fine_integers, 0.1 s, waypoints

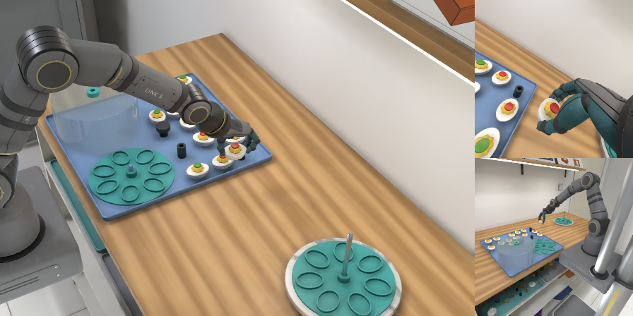R 573 -1 108, 4 20 -98, 98 -18 1, 44, tips 13 10 105, 20 67 106, 6 67 105. Base. Camera 30 -991 1021, 37 67 -64, 88 -48 0
57263,-131,10793,-23063,-19234,-2463,4408,1270,1010,10468,1957,6665,10563,567,6690,10546,0,0,0

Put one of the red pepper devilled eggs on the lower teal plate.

55458,-11696,10793,-22918,-19389,-2360,2957,1279,1287,10462,1938,6510,10557,567,6583,10536,66,-39,7
